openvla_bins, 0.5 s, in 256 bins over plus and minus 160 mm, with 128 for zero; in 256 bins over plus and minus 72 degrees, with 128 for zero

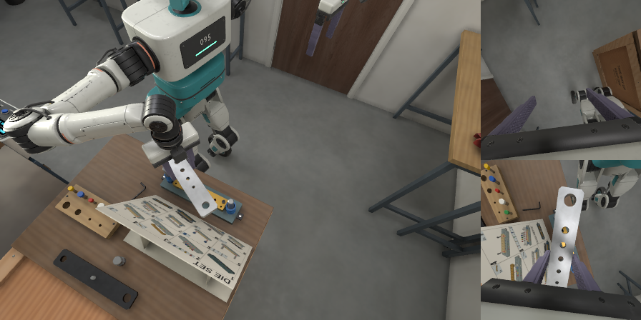R -173 29 718, -4 48 88, 81 -50 31, 54. L 294 -433 890, -4 48 88, -64 66 -38, 128. Base. Camera 910, 4 -48 -88

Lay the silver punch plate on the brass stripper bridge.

146 156 195 130 107 90 87 128 128 128 128 128 128 255 128 128 128
